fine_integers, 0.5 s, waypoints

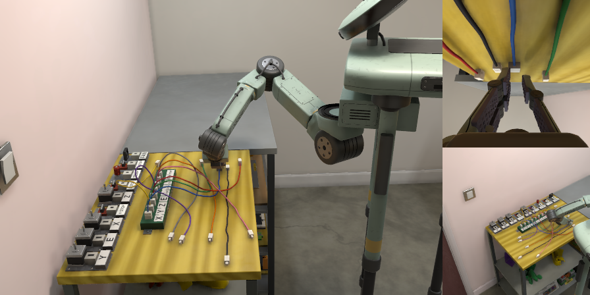R 642 -64 39, 21 -74 -64, 96 29 -1, 19. Base. Camera 155 1284 754, 30 -86 -42, -95 -31 -5
64214,-6440,3949,14075,18975,-6688,1881,0,0,0

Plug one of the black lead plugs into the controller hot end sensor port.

65036,-6233,3296,14112,18977,-6480,1882,12,-13,2
